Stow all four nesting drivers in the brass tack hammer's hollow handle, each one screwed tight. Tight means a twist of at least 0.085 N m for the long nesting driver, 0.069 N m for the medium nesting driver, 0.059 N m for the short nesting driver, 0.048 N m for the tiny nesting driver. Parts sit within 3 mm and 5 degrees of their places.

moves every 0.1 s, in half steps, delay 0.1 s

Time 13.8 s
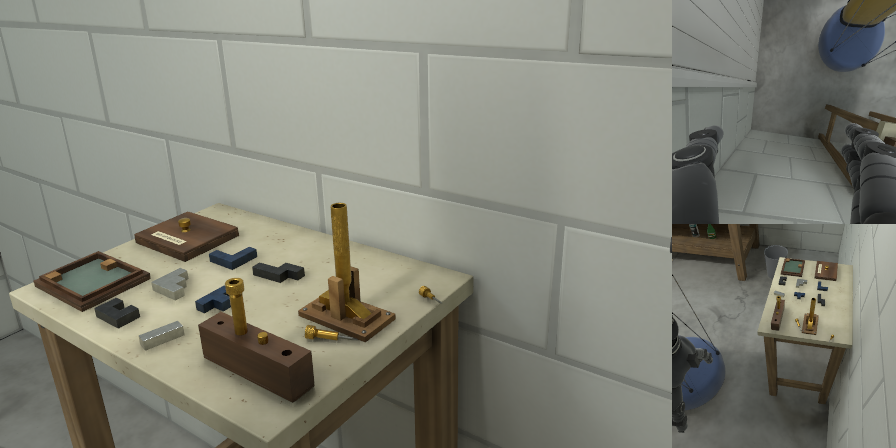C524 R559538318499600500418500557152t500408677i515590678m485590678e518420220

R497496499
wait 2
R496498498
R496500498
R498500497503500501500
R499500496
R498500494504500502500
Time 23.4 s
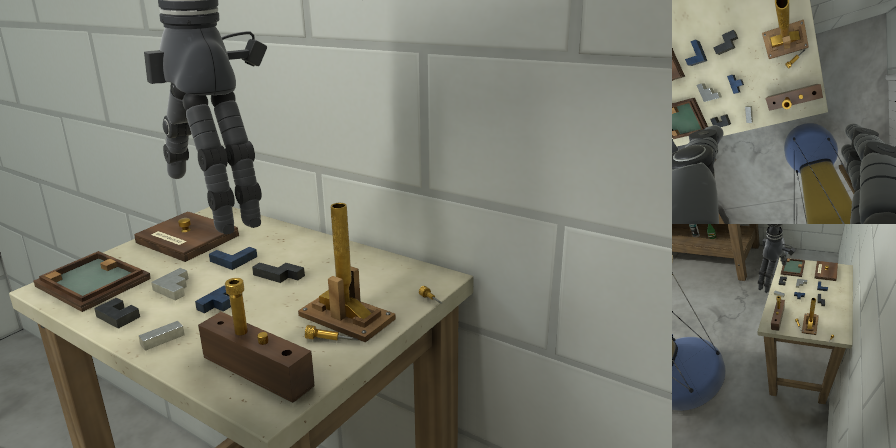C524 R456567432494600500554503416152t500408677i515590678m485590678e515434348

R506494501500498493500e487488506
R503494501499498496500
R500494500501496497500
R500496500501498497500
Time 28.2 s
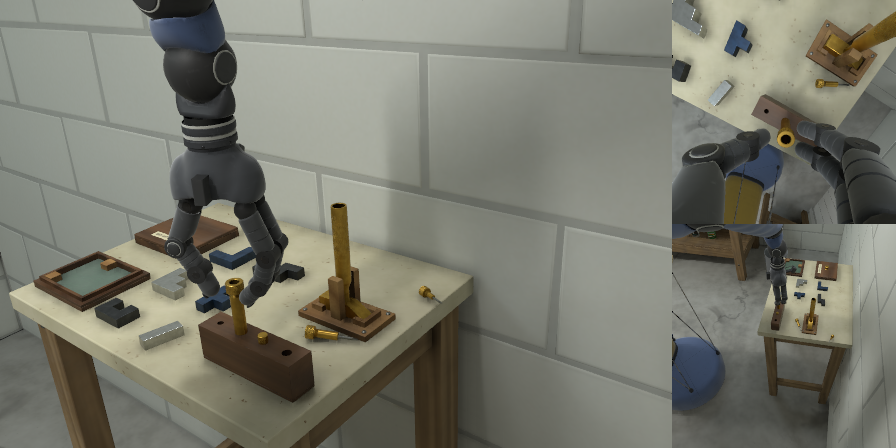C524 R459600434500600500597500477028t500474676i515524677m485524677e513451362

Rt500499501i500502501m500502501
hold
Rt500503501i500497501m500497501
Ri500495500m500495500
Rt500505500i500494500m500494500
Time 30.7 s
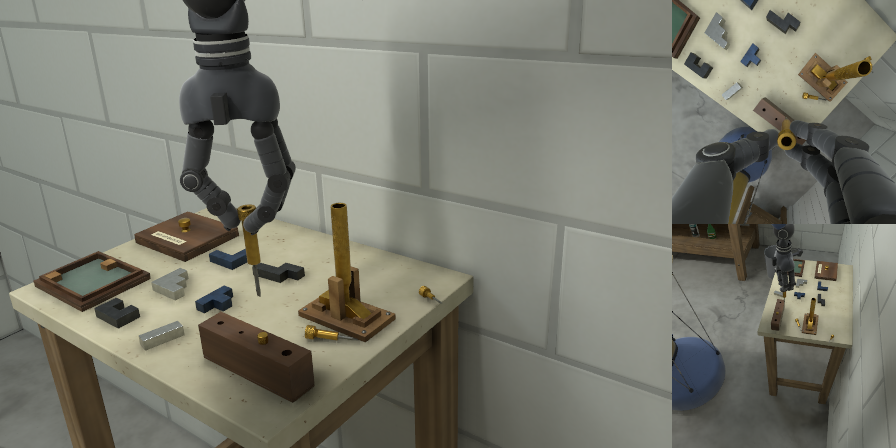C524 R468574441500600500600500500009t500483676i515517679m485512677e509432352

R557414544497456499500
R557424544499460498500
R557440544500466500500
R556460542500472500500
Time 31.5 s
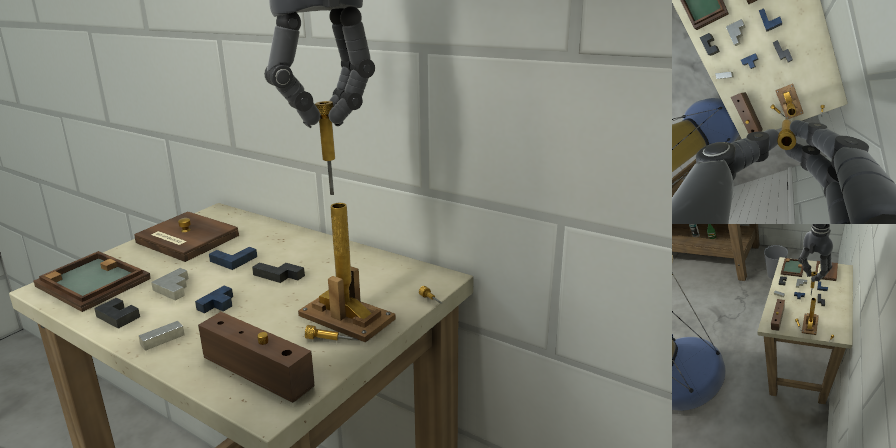C524 R492554459499600497590502544009t500483676i515517679m485512677e499425355

R500506500
R496502498
hold
hold
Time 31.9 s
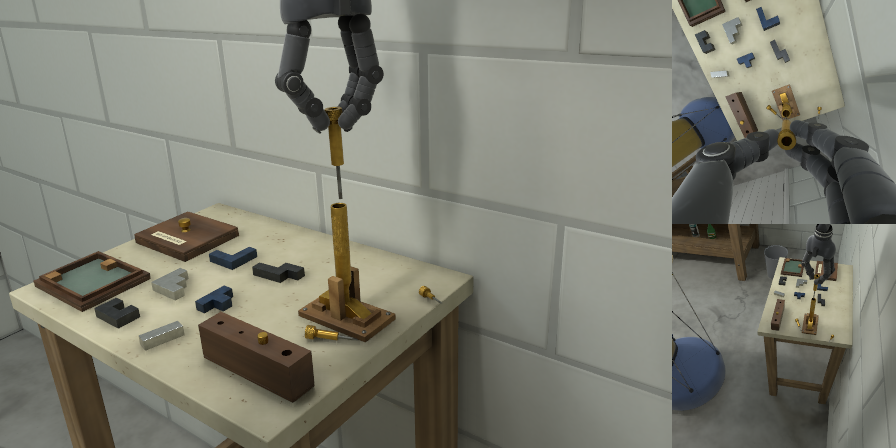C524 R493556460499600498589502545009t500483676i515517679m485512677e500425356

hold
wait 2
R495504503
R494514506504500502500
R495526503
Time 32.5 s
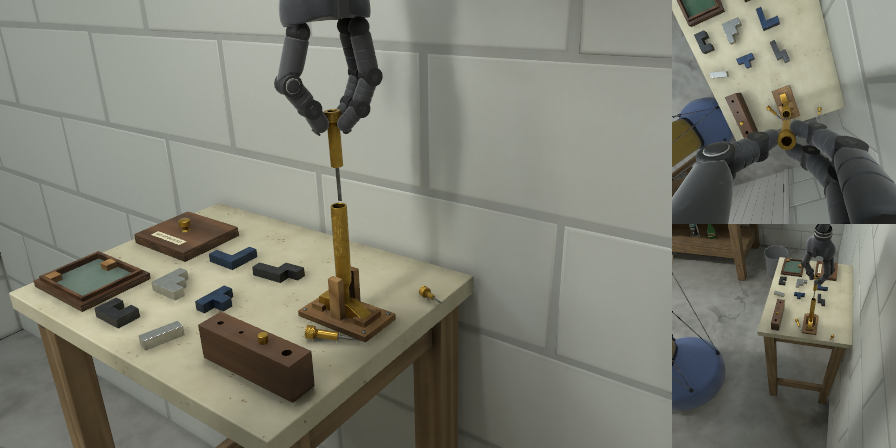C524 R492558460498600499589502545009t500483676i515517679m485512677e501427356

R497532499
R497536499i500487495m500494498
R497534499
R496526498
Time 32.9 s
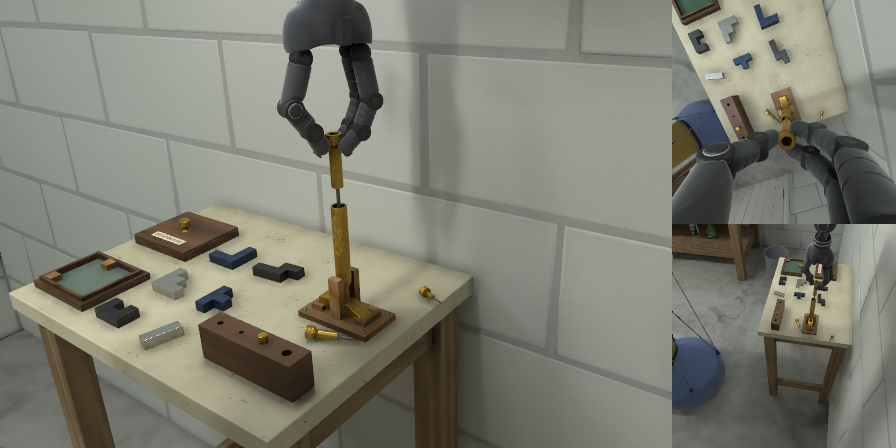C524 R492566461498600500589502545009t500483676i515517679m485512677e503431358

R496518498
hold
hold
R497496499
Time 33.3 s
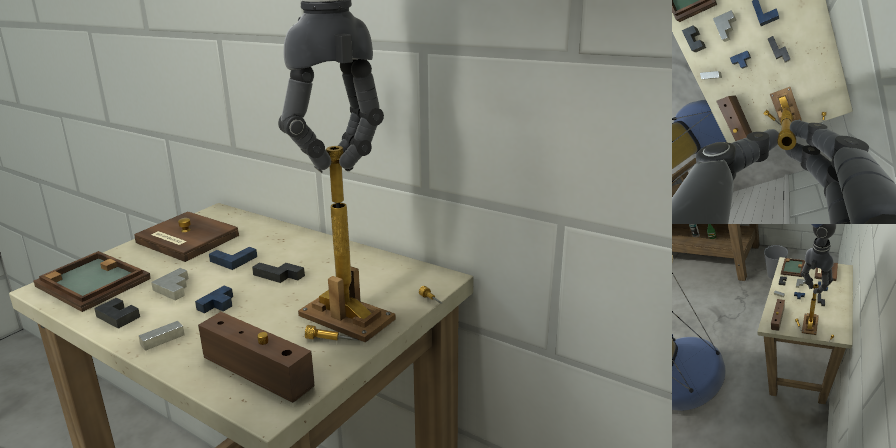C524 R492569461498600500589502545009t500483676i515517679m485512677e504433358

hold
R497498499
R497502499
R497506499
R497506499
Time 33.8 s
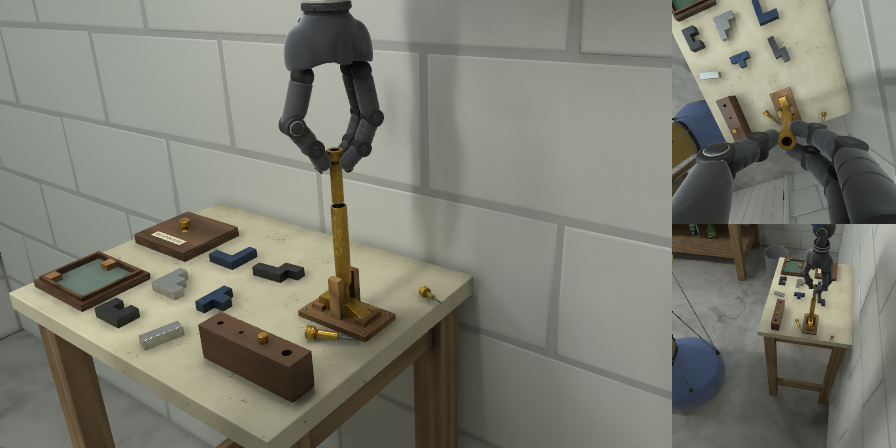C524 R492570461498600500589502545009t500483676i515517679m485512677e504433359

R497506499
R497506499
R497508499
R496508501
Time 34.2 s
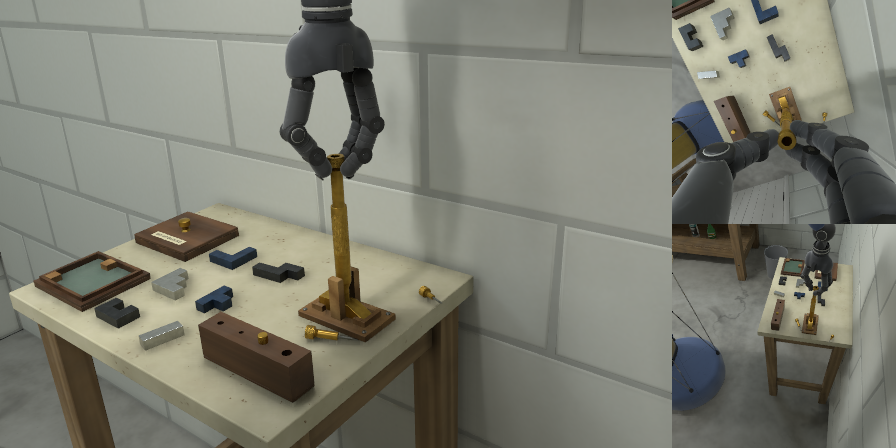C524 R492572461498600500589502545009t500483676i515517679m485512677e505435359

R496508501
R497508499
R497508499t500512495i500486494
R496506498
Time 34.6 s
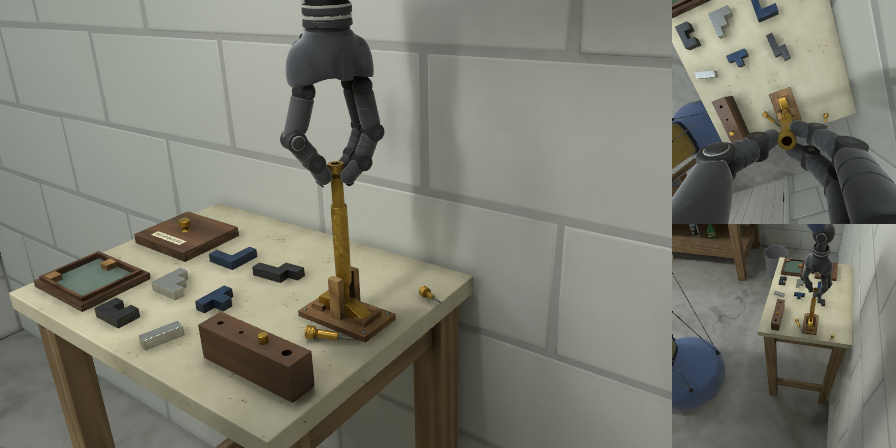C524 R492575461498600500589502545009t500483676i515517679m485512677e505436360

R497506499
R497506499
R497508499
R497508499
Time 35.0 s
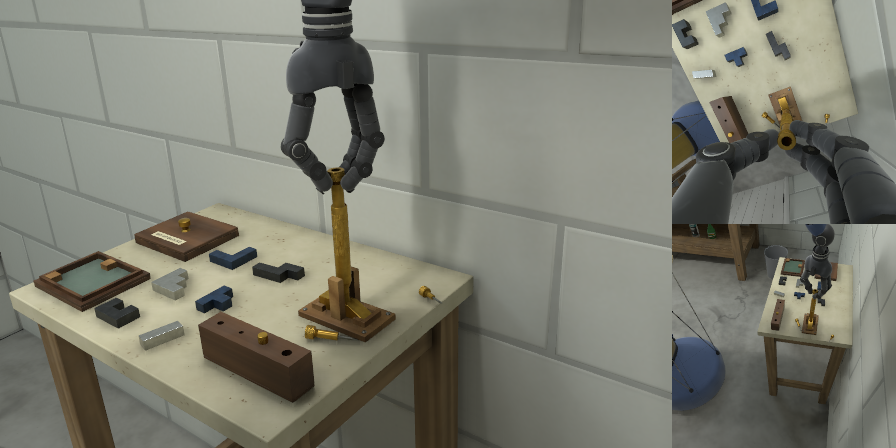C524 R492577461498600500589502545009t500483676i515517678m485512677e505438361

R497506499
R497506499
R497508499
R497508499
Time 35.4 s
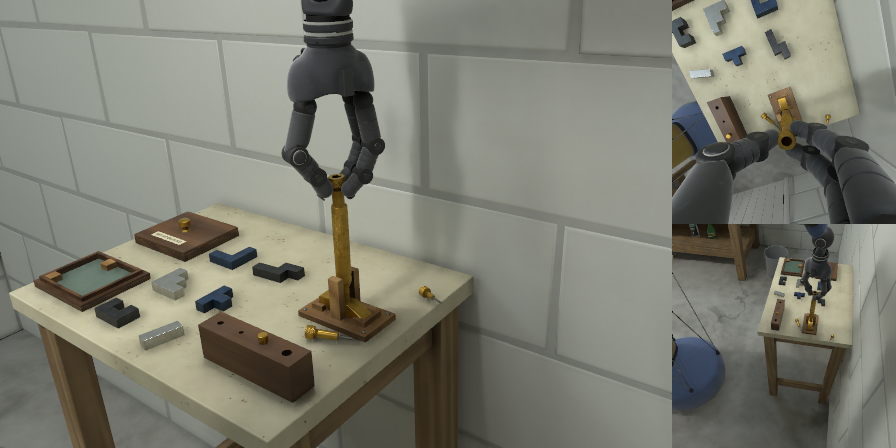C524 R492579461498600500589502545009t500483676i515517678m485512677e506439361

R497508499
R496508498
R497508499
R497506499
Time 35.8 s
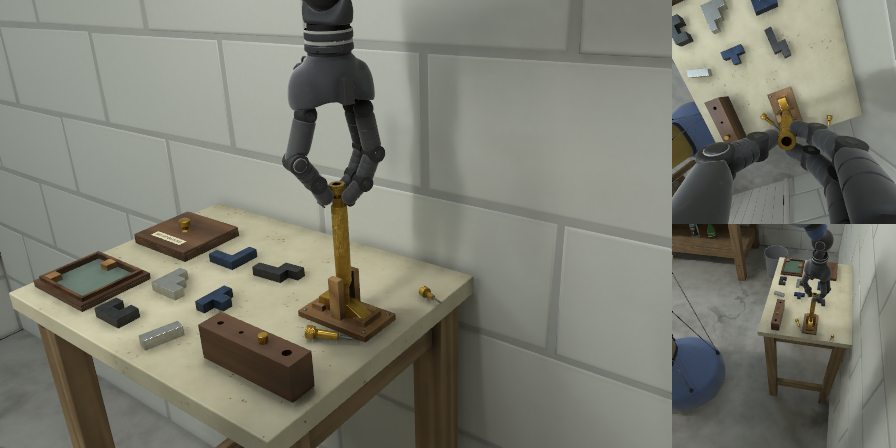C524 R492582460498600500589502545009t500483676i515517678m485512677e506440362

R497506499
R497508499
R496508501
R496506501
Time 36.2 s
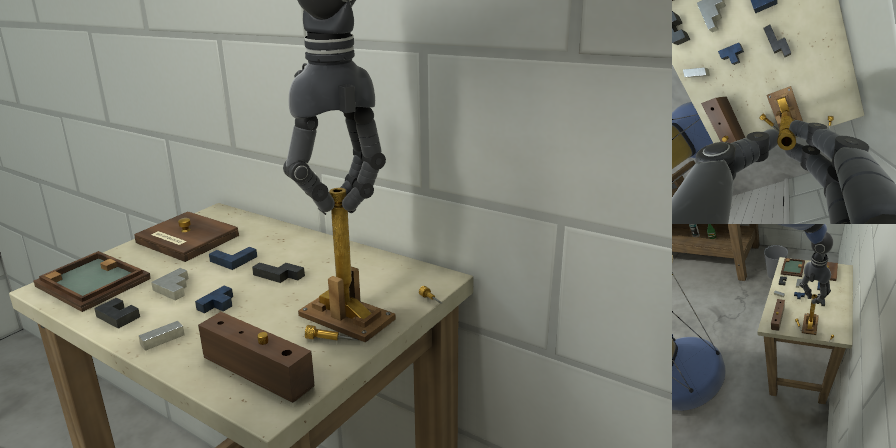C524 R492584460498600500589502545009t500483676i515517678m485512677e507441363

R497506499
R497508499
R497494499
hold
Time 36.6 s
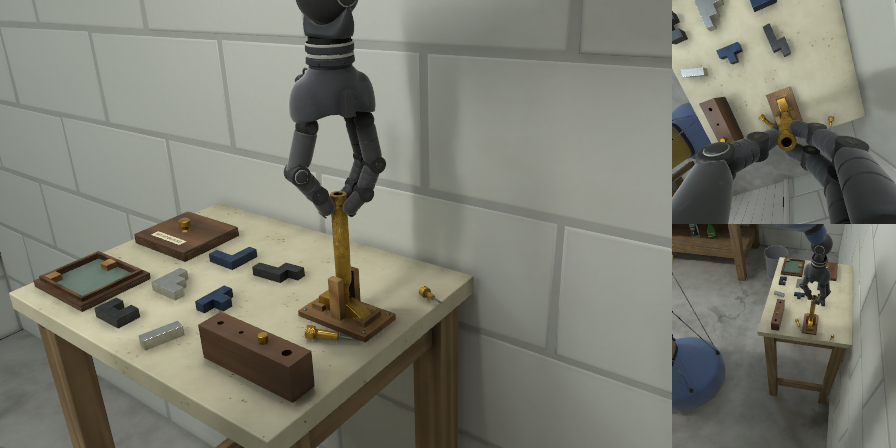C524 R492584460498600500589502545008t500483676i515516678m485512677e507442363

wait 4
R497498499
R497500499
hold
R496500501500504500500
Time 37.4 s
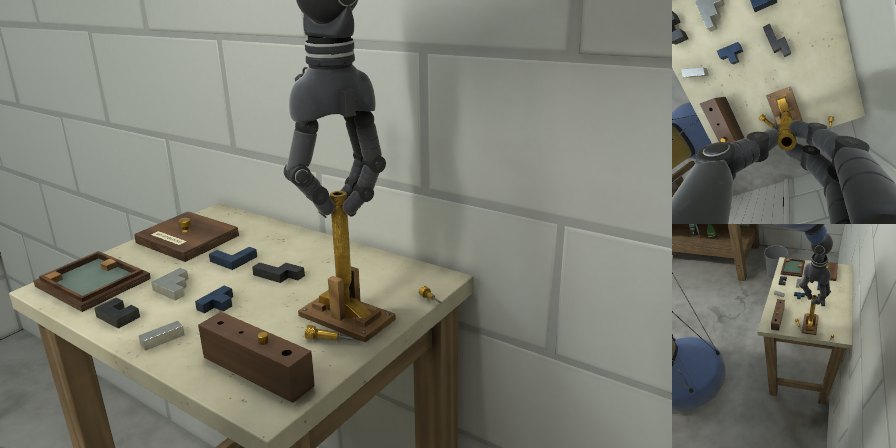C524 R492585461498600500589502545008t500483676i515516678m485512677e507442363

R496500501500518500500
R497500499500536500500
R498500501500562500500
R499500503500588500500
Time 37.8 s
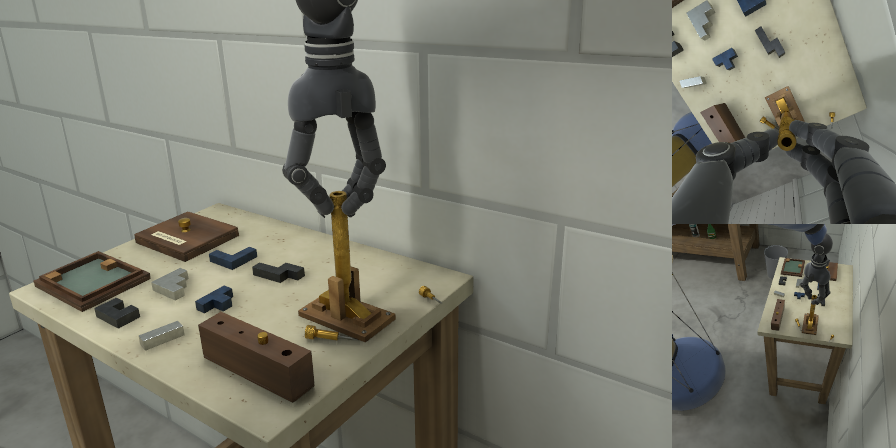C524 R492585461498600500597502526008t500483676i515516678m485512677e510446362

R498498501500598500500
R498498501500600500500
R501498502498600501500
R503498501498598501500e518540502
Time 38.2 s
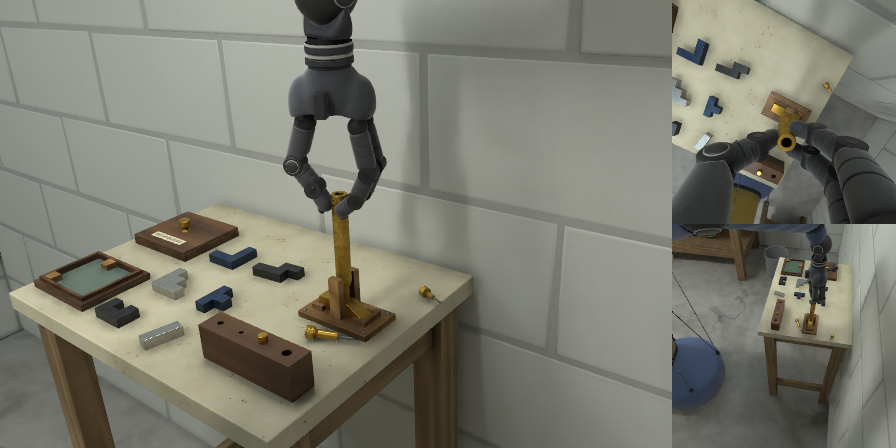C524 R492585461498600502588502453008t500483676i515515677m485513678e517454360

R500500500500598500500
R500498500499600498500
R502498499499600498500
R500498500500598500500i500492497m500489496e510534505
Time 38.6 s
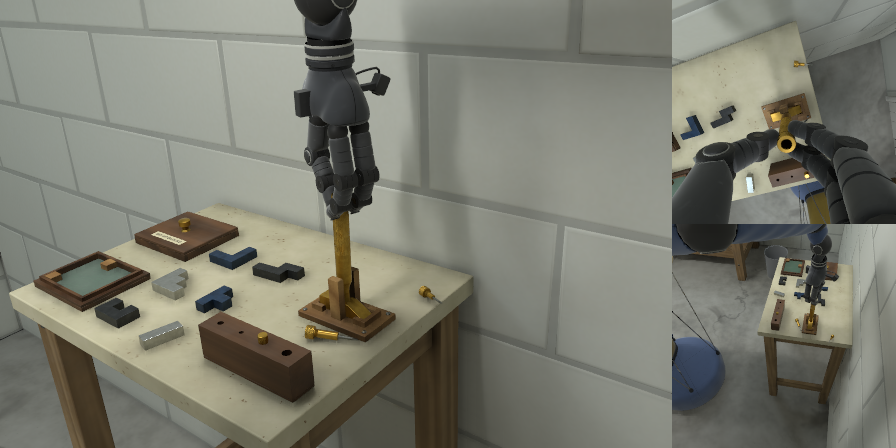C524 R493585462500600502531502405008t500483676i515512677m485515678e521462359

R499498498500600500500
R498498497500600500500i500496498m500486494
R499498496500598500500
R501498497499598498500e504530507
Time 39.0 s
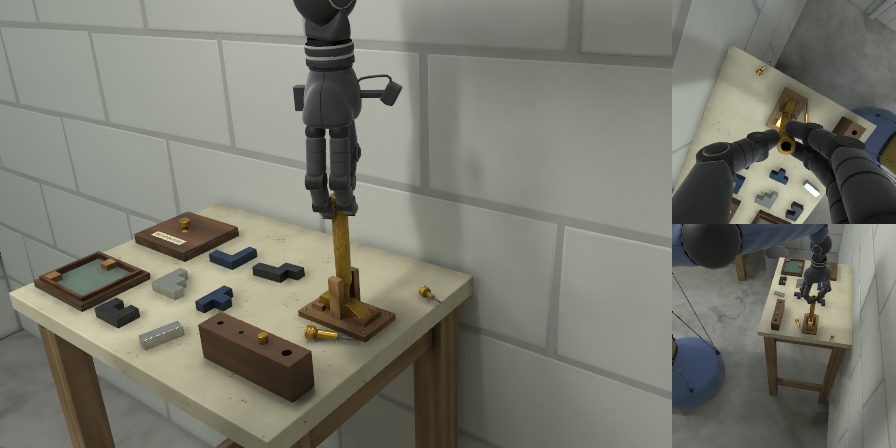C524 R494585461501600502456502410008t500483676i515510676m485517679e524469359

R498498497499596498500
R496496498500594500500
R498496497500594500500i500498499m500484494e505530504
R498498497500594500500
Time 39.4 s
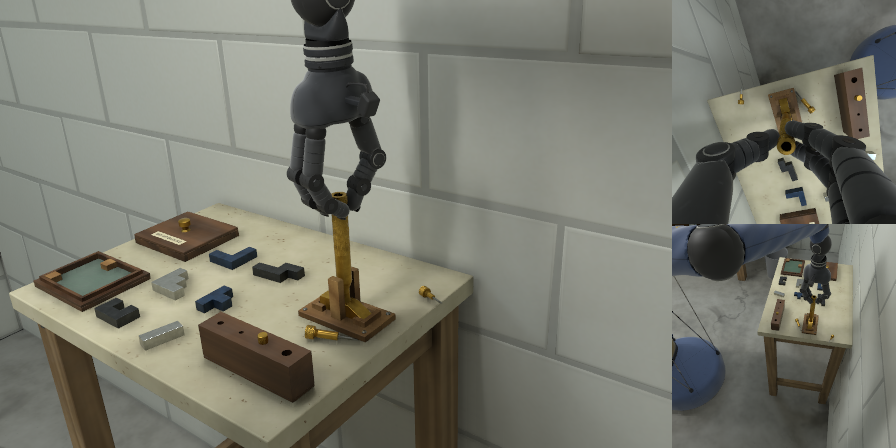C524 R494585461502600501411502455008t500483676i515511676m485517679e525474359

R496496498500596500500
R497496495499596498500e500524507
R495498496499590498500
R494496499500586500500e499516506
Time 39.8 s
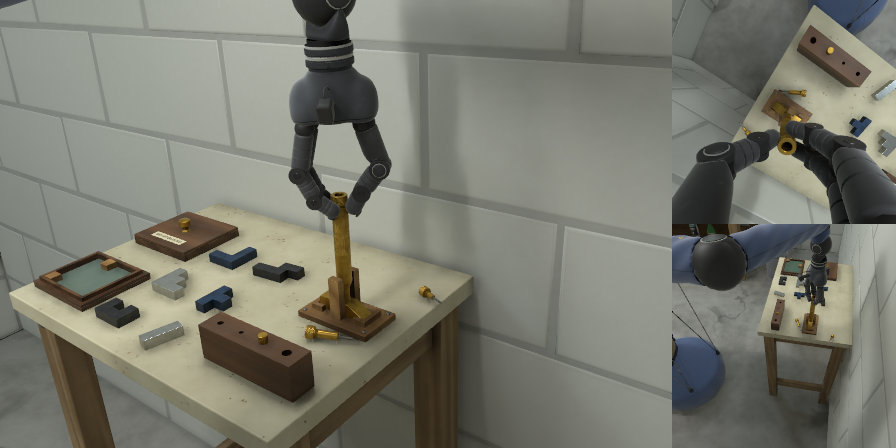C524 R494585460502600499406502534008t500484676i515511676m485517679e526480360

R496496498498586501500e493494507
R496496498498590501500
R494496499500594500500i500499500m500483493e502520503
R494498499500590500500e503516501
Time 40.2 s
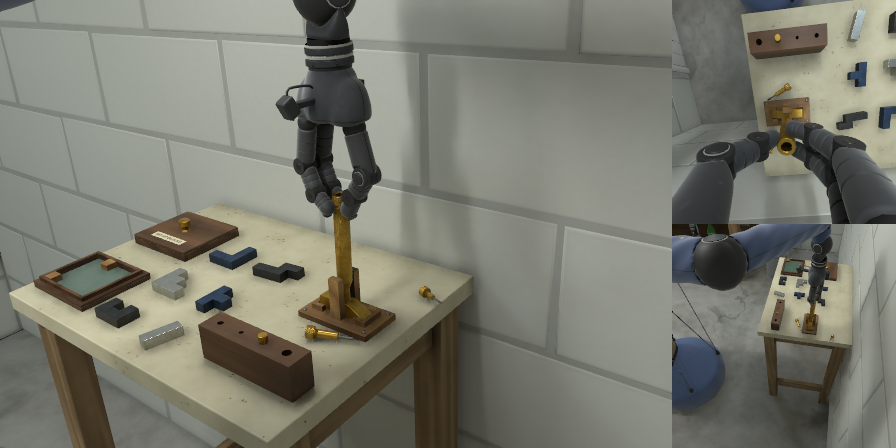C524 R493585460500600498449502586008t500484676i515511676m485517679e527481360

R494496499500586500500e494494506
R494496499500586500500e496498505
R494496499500590500500
R496496501500584500500
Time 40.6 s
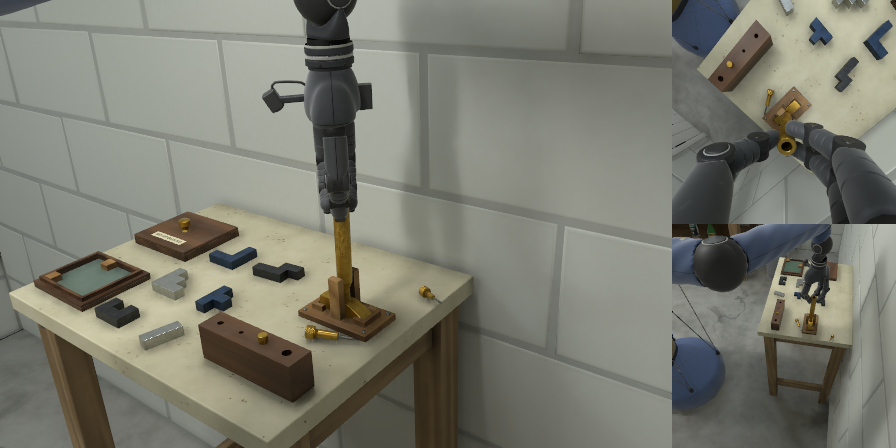C524 R492585460499600498514502599008t500484676i515511676m485517679e527482359

R498496501500550500500e499514506
R497496499500516500500i500500501m500482493
hold
hold
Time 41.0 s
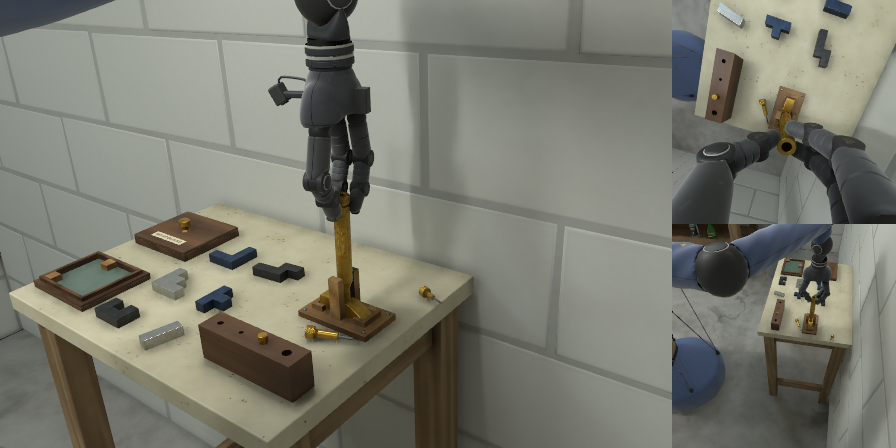C524 R492585460499600499544502590008t500484676i515511677m485517679e527483359

R497498499500496500500t500508497m500487495e494494506
R497498499500486500500t500502499m500496499e493484504
R499496498500454500500t500499500i500501500m500501500
R501496497500422500500t500498500i500502500m500503500
